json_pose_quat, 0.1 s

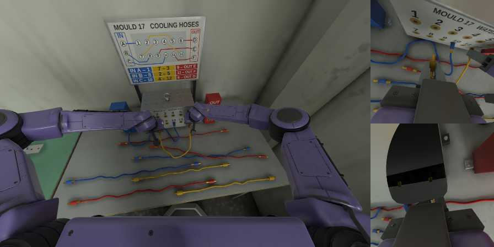R 613 -24 913, 36 21 -91, 14 -97 -17, 15. L 517 142 982, 43 -9 -90, 14 -97 17, 15. Base. Head 0 52. Camera 122 -1 1537, 62 0 -79, 0 -100 0
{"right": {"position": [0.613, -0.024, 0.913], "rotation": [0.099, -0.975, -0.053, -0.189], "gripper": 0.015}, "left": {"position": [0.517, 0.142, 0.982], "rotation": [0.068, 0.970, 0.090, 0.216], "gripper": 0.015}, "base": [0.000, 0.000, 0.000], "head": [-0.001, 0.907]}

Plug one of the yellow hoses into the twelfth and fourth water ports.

{"right": {"position": [0.626, -0.022, 0.913], "rotation": [0.100, -0.974, -0.054, -0.196], "gripper": 0.000}, "left": {"position": [0.519, 0.143, 0.981], "rotation": [0.069, 0.970, 0.090, 0.215], "gripper": 0.000}, "head": [0.002, 0.905]}
